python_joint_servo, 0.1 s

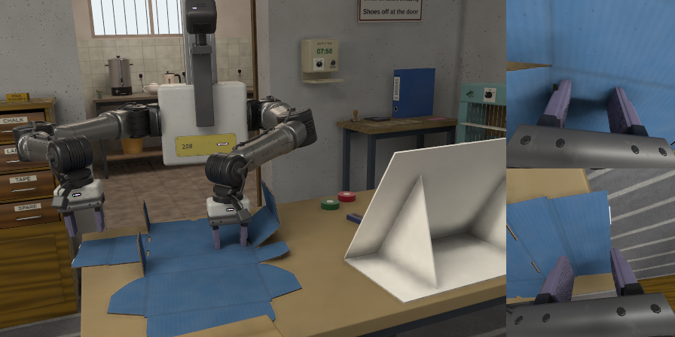R joints 88 45 -86 80 92 -90 33, 612 -308 65, 0 8 -100, 3 -100 -8, 50. L joints 92 5 -102 56 98 -81 51, 650 15 15, 0 0 -100, 3 -100 0, 51. Torso joints 171. Base. Camera 1623 -72 431, -96 15 -24, 16 99 -3
right.servo_j([1.542, 0.794, -1.498, 1.398, 1.604, -1.572, 0.577])
right.gripper.move(0.050)
left.servo_j([1.600, 0.095, -1.782, 0.969, 1.714, -1.416, 0.888])
left.gripper.move(0.051)
torso.move(0.171)
base.move(0.000, 0.000, 0.000)

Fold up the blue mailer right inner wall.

right.servo_j([1.497, 0.816, -1.503, 1.394, 1.581, -1.534, 0.548])
left.servo_j([1.584, 0.093, -1.788, 0.969, 1.708, -1.400, 0.889])
